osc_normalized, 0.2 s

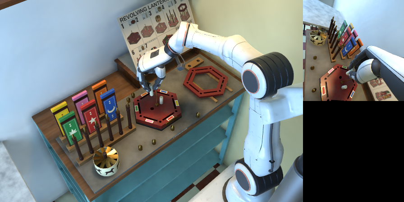R 612 -18 198, 0 -1 -100, 71 70 -1, 3, tips 22 55 176, 35 80 178, 9 79 177, -13 58 84, -29 54 78. Base. Camera -92 539 1129, 52 -41 -75, -64 -77 -2

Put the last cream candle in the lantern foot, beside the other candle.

[0.002, -0.001, -0.246, 0.002, -0.006, 0.004, 1.00, 0.000, 0.000, 0.000, 0.000, 0.000, 0.000, 0.000, 0.000, 0.000, 0.000, 0.000, 0.000, 0.000, 0.000, 0.000, 0.000, 0.000, 0.000]
